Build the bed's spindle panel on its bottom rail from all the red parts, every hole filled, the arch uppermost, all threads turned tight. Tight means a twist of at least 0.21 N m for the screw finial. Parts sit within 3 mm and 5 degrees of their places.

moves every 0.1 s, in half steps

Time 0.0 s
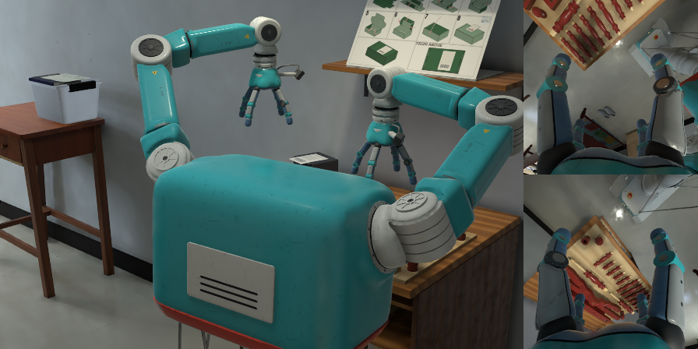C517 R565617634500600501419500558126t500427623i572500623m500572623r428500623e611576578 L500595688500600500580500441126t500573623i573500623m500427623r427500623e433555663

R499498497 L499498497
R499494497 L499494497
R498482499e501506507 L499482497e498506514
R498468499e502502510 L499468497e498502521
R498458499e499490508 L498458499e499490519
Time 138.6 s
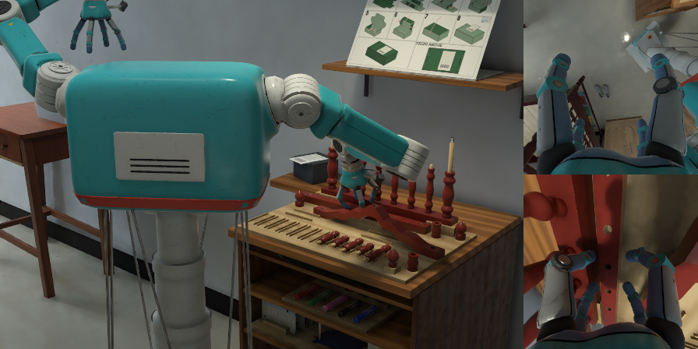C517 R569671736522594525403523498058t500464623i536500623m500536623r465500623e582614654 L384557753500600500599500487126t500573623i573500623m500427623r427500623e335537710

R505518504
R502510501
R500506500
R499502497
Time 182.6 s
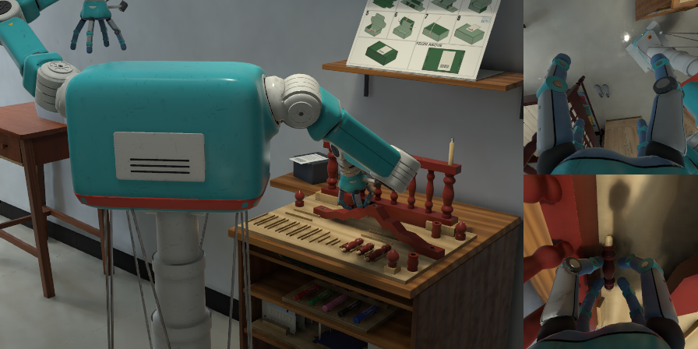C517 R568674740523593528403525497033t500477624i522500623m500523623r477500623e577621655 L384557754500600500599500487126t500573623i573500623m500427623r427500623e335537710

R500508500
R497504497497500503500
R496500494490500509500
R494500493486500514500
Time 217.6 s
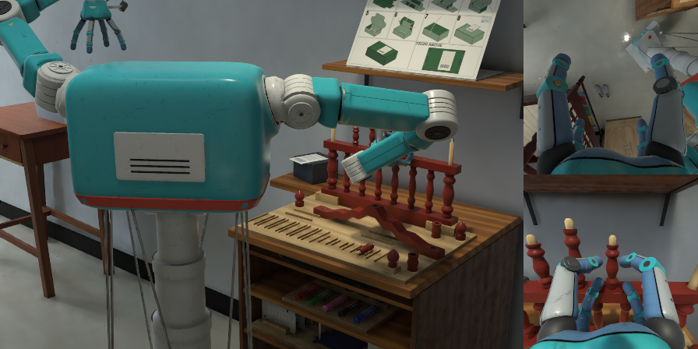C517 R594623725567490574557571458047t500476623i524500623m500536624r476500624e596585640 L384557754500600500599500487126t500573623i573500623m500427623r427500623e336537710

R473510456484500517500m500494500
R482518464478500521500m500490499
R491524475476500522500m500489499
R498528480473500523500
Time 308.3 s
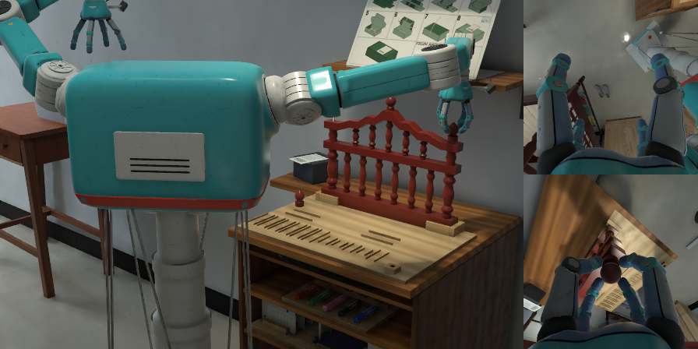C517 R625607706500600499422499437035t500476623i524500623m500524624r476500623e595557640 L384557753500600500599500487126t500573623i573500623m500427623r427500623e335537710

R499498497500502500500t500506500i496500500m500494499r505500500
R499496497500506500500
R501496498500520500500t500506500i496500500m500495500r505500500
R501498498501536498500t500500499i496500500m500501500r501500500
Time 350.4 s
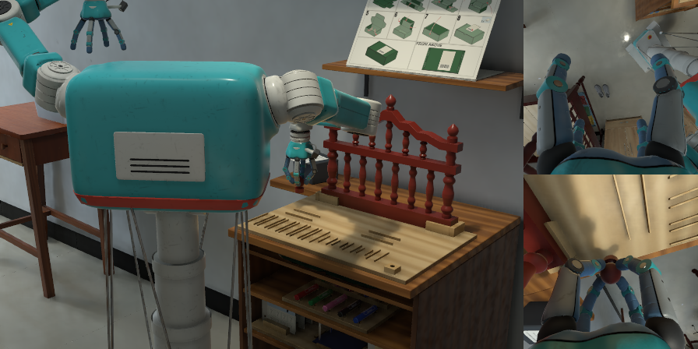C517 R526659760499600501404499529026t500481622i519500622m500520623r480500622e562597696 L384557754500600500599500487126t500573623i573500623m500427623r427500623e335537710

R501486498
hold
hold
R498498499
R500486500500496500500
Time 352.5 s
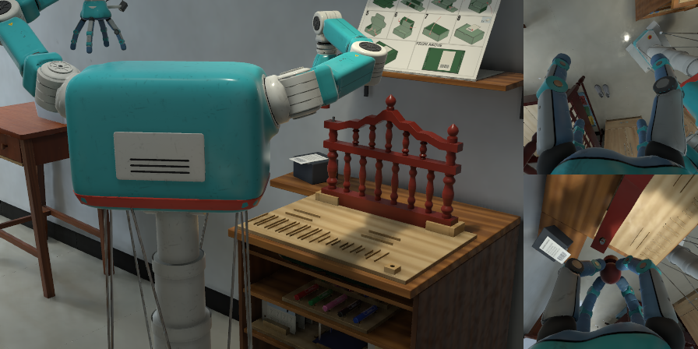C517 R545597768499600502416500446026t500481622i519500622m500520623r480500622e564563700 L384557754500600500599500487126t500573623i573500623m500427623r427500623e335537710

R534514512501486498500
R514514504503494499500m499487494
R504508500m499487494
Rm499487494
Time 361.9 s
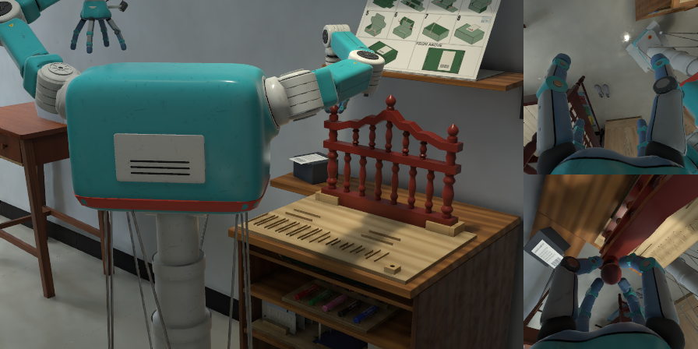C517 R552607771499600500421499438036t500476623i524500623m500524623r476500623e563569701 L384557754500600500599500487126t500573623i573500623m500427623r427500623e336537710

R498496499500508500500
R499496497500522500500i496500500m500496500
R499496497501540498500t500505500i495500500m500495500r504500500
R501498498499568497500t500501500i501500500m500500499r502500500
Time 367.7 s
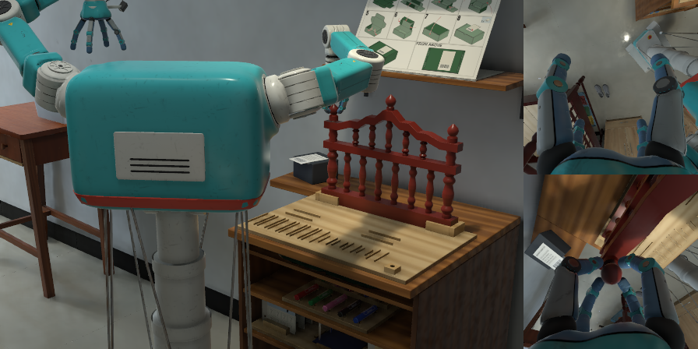C517 R552607771499600499419499441033t500477623i523500623m500524623r477500623e563568701 L384557754500600500599500487126t500573623i573500623m500427623r427500623e335537710

R499496497500496500500t500499500i501500500m500501500r499500500
hold
Rt500504500i496500500m500496500r504500500
R501496498500502500500t500505500
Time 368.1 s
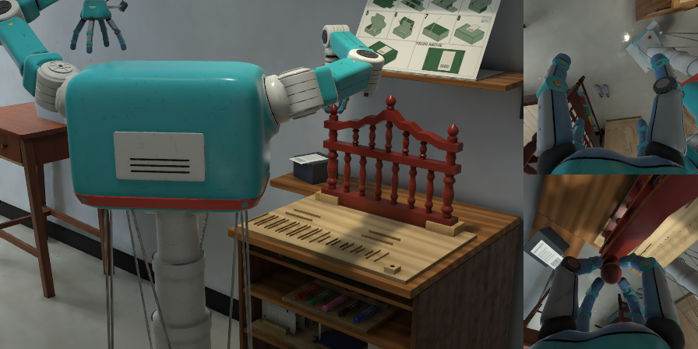C517 R552607771499600499422499438034t500477623i523500623m500524623r477500623e563568701 L384557754500600500599500487126t500573623i573500623m500427623r427500623e335537710

R502496501500508500500m500495500
R500496500500522500500t500505500i495500500m500499500r499500500
R499496497500540500500t500503498i496500498m500495498r504500498
R499496497501568498500t500508496i488500495m500487494r512500495
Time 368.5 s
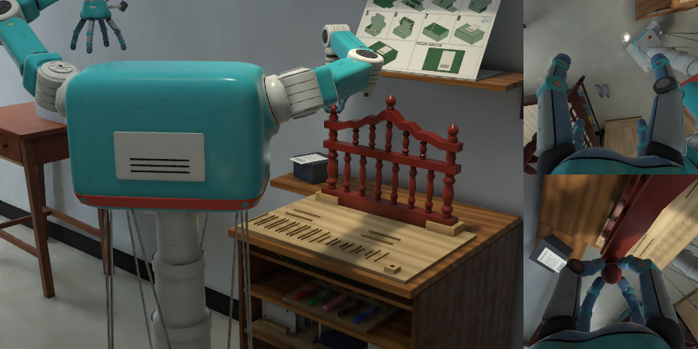C517 R552607771499600499415498448029t500481624i521500624m500522624r478500623e563568701 L384557754500600500599500487126t500573623i573500623m500427623r427500623e335537710

R501496498501590498500t500509495i486500493m500483492r516500493
R499496497499600497500i487500494
R499496497498602499500r514500494e500496500
R498496499501602498500
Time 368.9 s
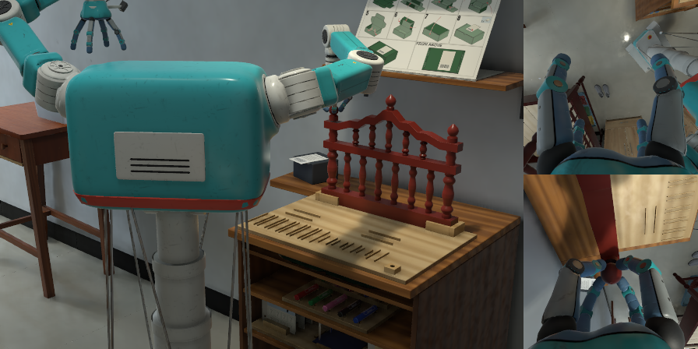C517 R552607771499600499402499520026t500482622i519500623m500521623r480500623e563569701 L384557754500600500599500487126t500573623i573500623m500427623r427500623e335537710

R500496500501602498500m500484493
R498498499501602498500i486501493r515501493
R499498497499602497500t500510495i485501492m500482491r516501492
R499496497498602499500i484501492r517501492
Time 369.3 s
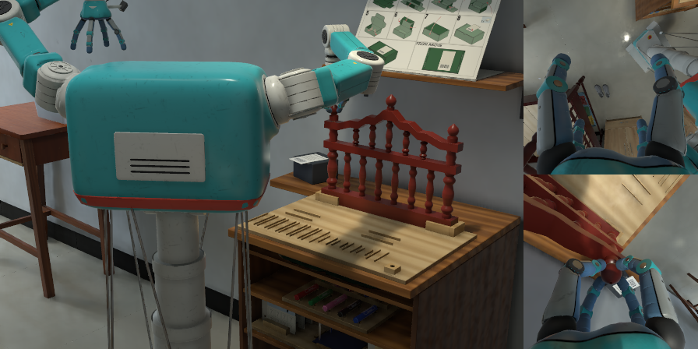C517 R552607771499600500435500576026t500482622i519500622m500521623r480500623e563569701 L384557754500600500599500487126t500573623i573500623m500427623r427500623e336537710

R501498498500602500500t500511495i484501492m500481491r518501492
R501498498501602498500i483501492m500480490r518501491
R499496497499602497500i483501492r519501491
R499498497499604497500i483501491r519501490e499496502
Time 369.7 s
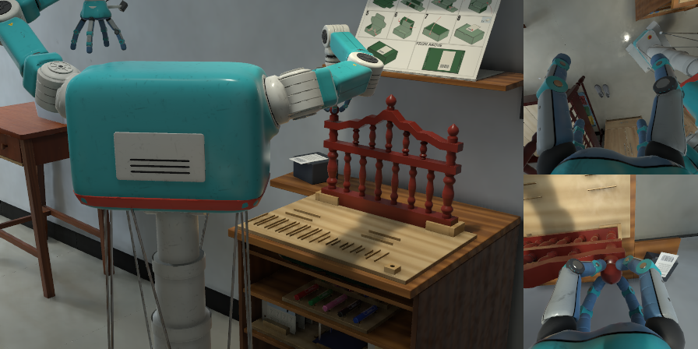C517 R552607771499600499515501599025t500482622i519500622m500521623r480500623e562571702 L384557754500600500599500487126t500573623i573500623m500427623r427500623e336537710

R501498498499602497500
R501496498501602498500
R501498498501602498500
R501498498499602497500i483501492r519501491
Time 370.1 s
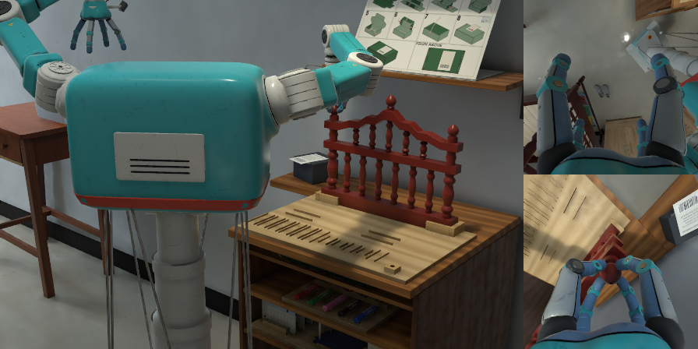C517 R552607771499600499579501561025t500482622i519500622m500521623r480500622e562571702 L384557754500600500599500487126t500573623i573500623m500427623r427500623e336537710

R501498498499602497500i483501492r519501491
R501498498501602498500i483501492m499479490r519501491
R502498496501602498500i483501491r519501490
R500498496499602497500i483502491r519502490
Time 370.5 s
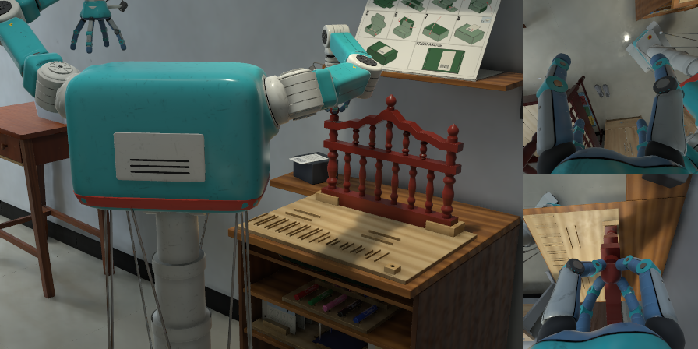C517 R552607771499600499599501489025t500482622i519500622m500520623r480500623e561572702 L384557754500600500599500487126t500573623i573500623m500427623r427500623e336537710

R501498498499596497500i483502491r519502490e498502499
R501498498500560500500i483502491r519502490
R502498496500522500500i483502491m499480489r519502490
Ri483502491m499480489r519502490
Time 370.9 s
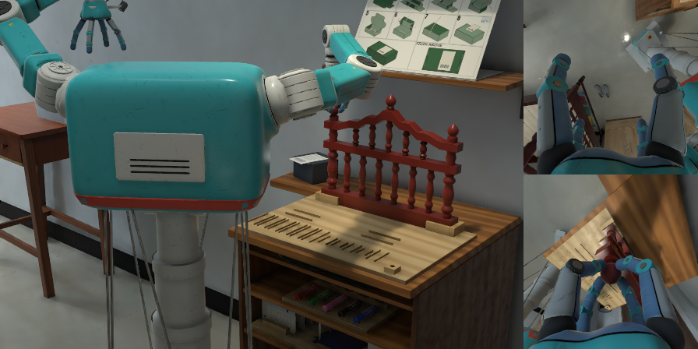C517 R552607771499600499584500446025t500482622i519500622m500520623r480500623e561573702 L384557754500600500599500487126t500573623i573500623m500427623r427500623e336537710

Ri483502491m499480489r519502490
Rt500509496i487501494m499485493r515501493
R501498498500496500500t500503499i495500498m500495498r505500498
R501498498500488500500t500499500i501500500m500501500r499500500
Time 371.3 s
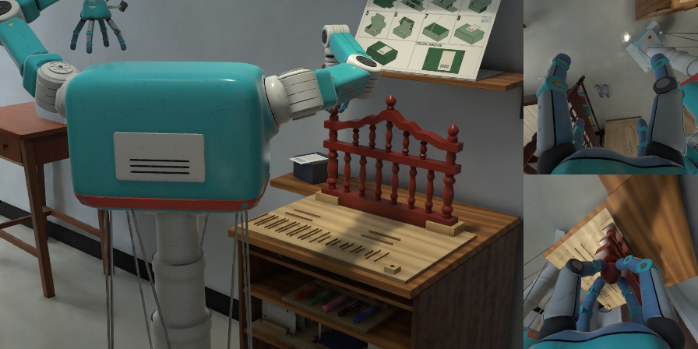C517 R552607771499600499585500448027t500481623i519500622m500521623r480500623e561572702 L384557754500600500599500487126t500573623i573500623m500427623r427500623e336537710

R501498498500470500500t500498500i502500500m500502500r498500500
R502498496500448500500t500497500i503500500m500502500r497500500
R501498498501420503500m500502500
R501496498501400503500m500501500
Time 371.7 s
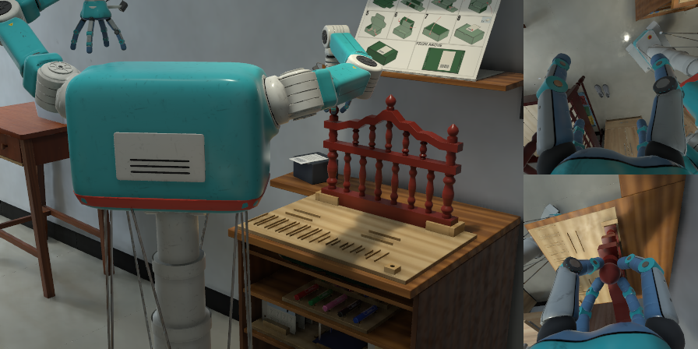C517 R552607771499600498600501492032t500478623i522500622m500523623r477500623e561572702 L384557754500600500599500487126t500573623i573500623m500427623r427500623e336537710

R499496497501392503500
R499496497501390503500e503492497
R501496498501390503500r501500500
R501496498501390503500
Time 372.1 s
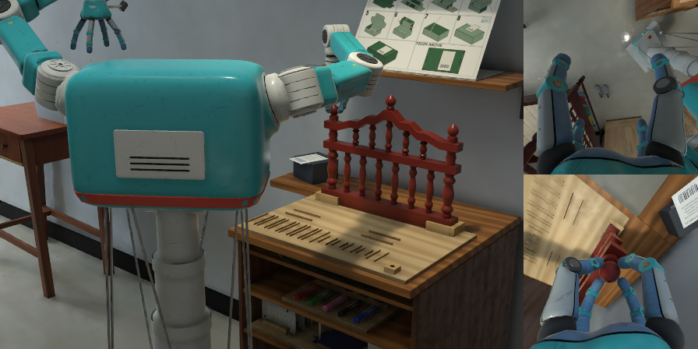C517 R552607771499600499574501568033t500478623i522500622m500524623r477500623e562571702 L384557753500600500599500487126t500573623i573500623m500427623r427500623e335536710

R499498497501390503500
R500496500501390503500
R501496498501390503500
R499498497501390503500
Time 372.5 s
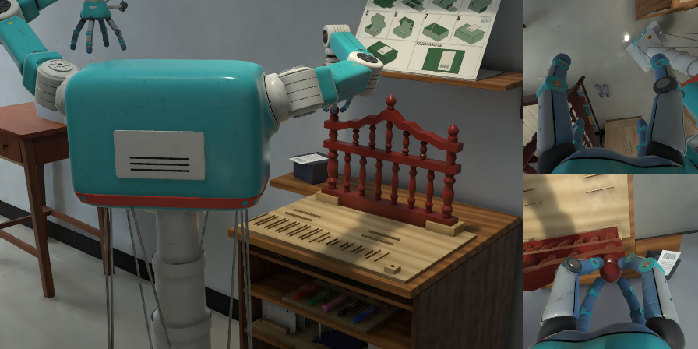C517 R552607771499600499501501600033t500478623i522500622m500524623r477500623e562570702 L384557754500600500599500487126t500573623i573500623m500427623r427500623e335536710

R499498497501390503500
R501496498499390502500e501488498
R501496498502390501500
R499496497501390503500i499500500
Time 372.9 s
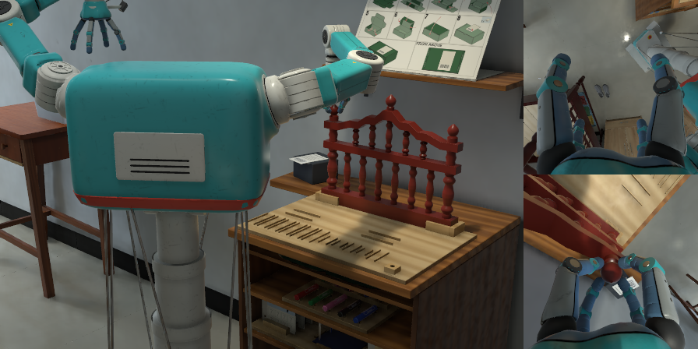C517 R552607771499600499427500569032t500478623i523500622m500524623r477500623e562569701 L384557754500600500599500487126t500573623i573500623m500427623r427500623e335537710

R499496497501388503500
R501498498501390503500
R501498498501390503500
R499498497501390503500
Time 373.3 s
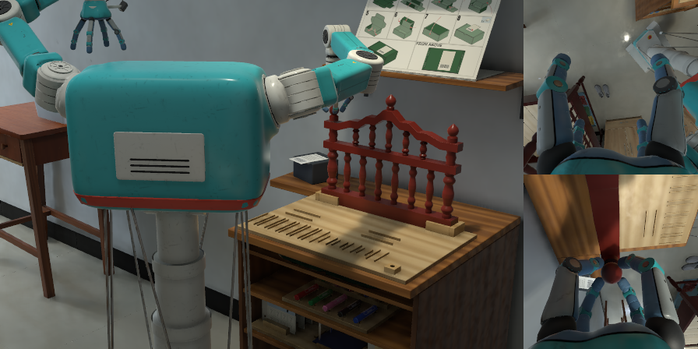C517 R552607771498600499400498493032t500478623i522500623m500524623r477500623e562569701 L384557754500600500599500487126t500573623i573500623m500427623r427500623e335537710

R498496499501390503500
R501496498502398501500
R499496497500434500500
R501498498500476500500
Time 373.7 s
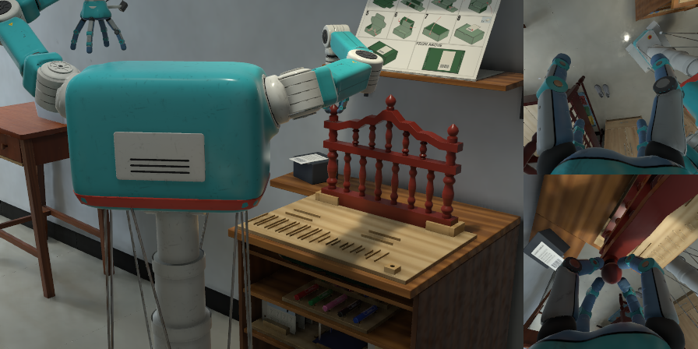C517 R552607771499600498421498438032t500478623i522500622m500524623r477500623e562569701 L384557754500600500599500487126t500573623i573500623m500427623r427500623e335537710

hold
Rt500499500i501500500r499500500
Rt500503500i497500501m500496500r504500500
R499498497500502500500t500504500m500495500e503494499
R499498497500506500500i496500500
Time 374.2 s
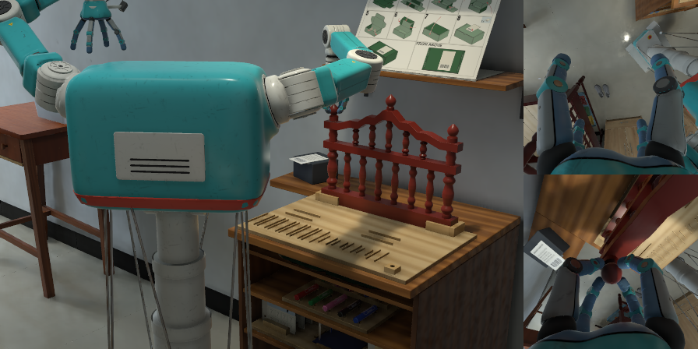C517 R552607771499600498421498438031t500479623i522500623m500523623r478500623e562568701 L384557754500600500599500487126t500573623i573500623m500427623r427500623e335537710

R499496497500522500500i501500500m500501500r501500500
R499498497501542498500t500504498i492500496m500492496r507500497
R499498497501568498500t500509495i484500492m500484492r515500493
R501496498499590497500t500513493i479500489m500479489r520500489
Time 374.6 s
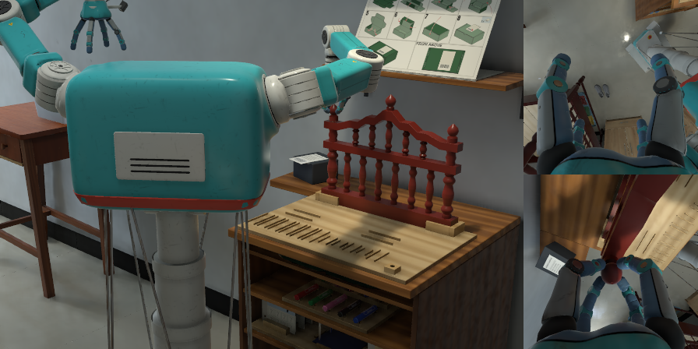C517 R552607771499600499406499466026t500481623i520500623m500521623r481500623e563568701 L384557754500600500599500487126t500573623i573500623m500427623r427500623e335537710

R501496498499598497500i480500490m500480490r519500490
R499494497499602497500m500481491r518500491
R497494497501602498500
R498494499501602498500e500496500 Le500500500
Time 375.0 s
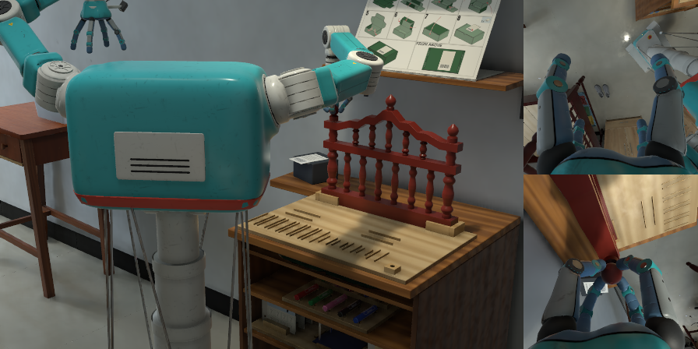C517 R552608771499600498408500539025t500482622i520500622m500520622r481500622e562570701 L384557754500600500599500487126t500573623i573500623m500427623r427500623e335537710

R498494499499602497500
R498494499499602497500
R498496499499602497500
R499494497499602497500
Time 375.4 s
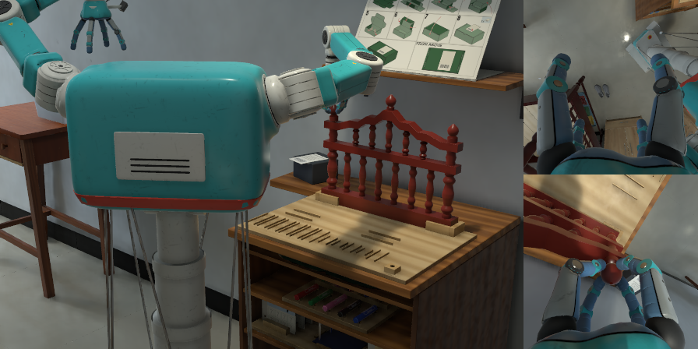C517 R552608771499600498460501591025t500482622i519500622m500520622r481500622e562570702 L384557754500600500599500487126t500573623i573500623m500427623r427500623e335537710

R499494497499602497500
R499494497501600498500
R499494497500602496500
R499494497499602497500e499498502
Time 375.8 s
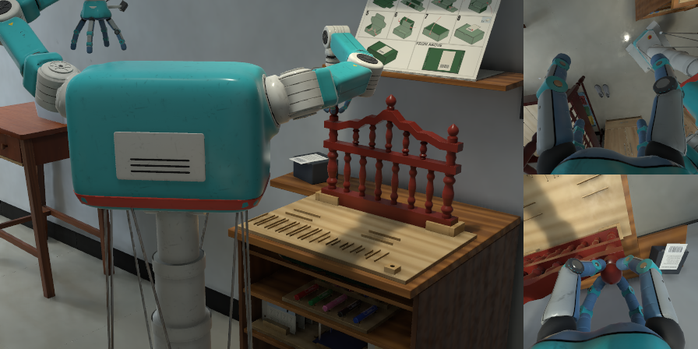C517 R552608771499600498534502594025t500482622i519500622m500520622r481500622e562571702 L384557754500600500599500487126t500573623i573500623m500427623r427500623e335537710

R499496497499602497500
R501494498499602497500
R501494498499602497500
R499496497499602497500
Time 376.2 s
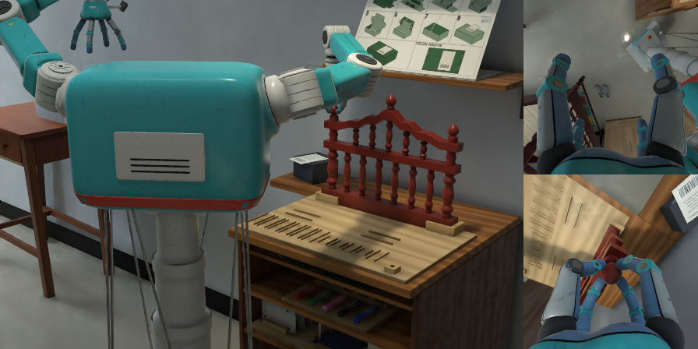C517 R552608771498600498589502545025t500482622i519500622m500520622r481500622e561572702 L384557754500600500599500487126t500573623i573500623m500427623r427500623e335537710

R499496497500602496500
R499496497500602496500e501498498
R501494498499602497500
R502494496501596498500
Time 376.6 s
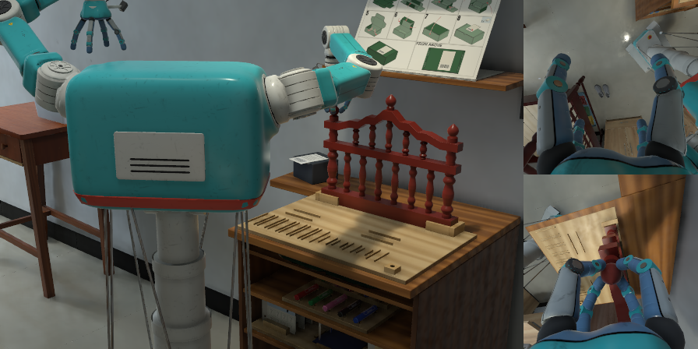C517 R552608771499600498598501480025t500482622i519500622m500520622r481500622e561572702 L384557754500600500599500487126t500573623i573500623m500427623r427500623e335536710

R500496496501560498500
hold
hold
hold
hold
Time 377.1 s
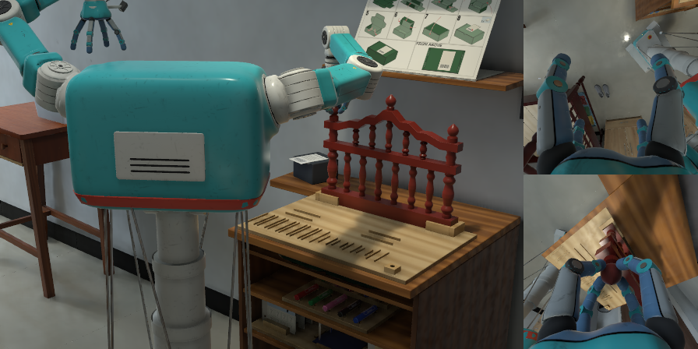C517 R552608771499600499585500447025t500482622i519500622m500520622r481500622e561573702 L384557754500600500599500487126t500573623i573500623m500427623r427500623e335537710

hold
R501494498
hold
hold
R500494496
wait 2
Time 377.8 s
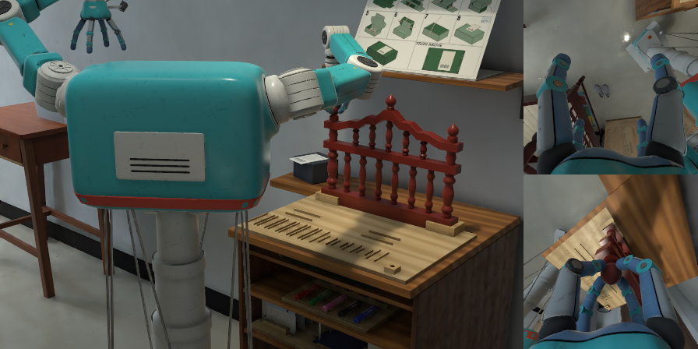C517 R552608771499600499585500447025t500482622i519500622m500520622r481500622e561573702 L384557754500600500599500487126t500573623i573500623m500427623r427500623e335537710

R501494498500498500500t500507497i488500496m500488496r512500495
R501494498500490500500t500501499i498500499m500498499r502500499
R500494496499470502500t500499500i501500500m500501500r499500500
R500494496499448502500t500498500i502500500m500502500r498500500
